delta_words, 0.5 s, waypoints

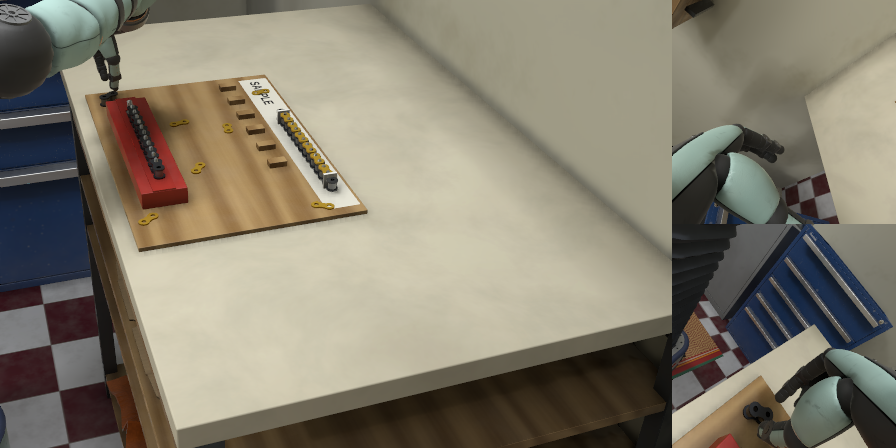R -307 548 1239, 0 100 0, -54 0 84, 13, tips 12 21 105, 13 57 106, 5 37 62. L -415 252 1427, 0 100 0, -73 0 -69, 81, tips 13 10 103, 18 -89 104, 3 -90 105. Camera 1426, 2 54 84, 100 -4 0

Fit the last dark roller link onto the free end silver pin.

R left 3 down 12 away 6 ccw 6 close 1t500499500i499499499m500500500 L right 0 tipaway 0
